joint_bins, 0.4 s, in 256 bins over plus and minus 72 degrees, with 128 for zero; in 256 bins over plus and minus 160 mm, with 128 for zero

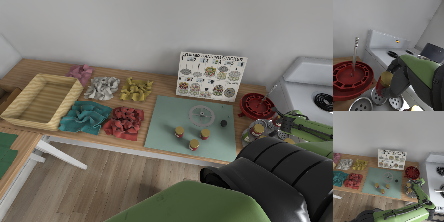R joints -41 66 70 -38 138, 216 -742 196, 24 -23 -94, -4 -97 23, 45, tips 15 16 124, 24 77 125, 6 75 125, -10 43 56. Torso joints 942. Base. Head -25 57. Camera 113 -31 884, 49 -23 -84, -42 -91 0

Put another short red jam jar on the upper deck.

149 115 116 121 114 82 128 128 128 128 128 128 128 128 128 128 128 128 128 128 128 128 128 128
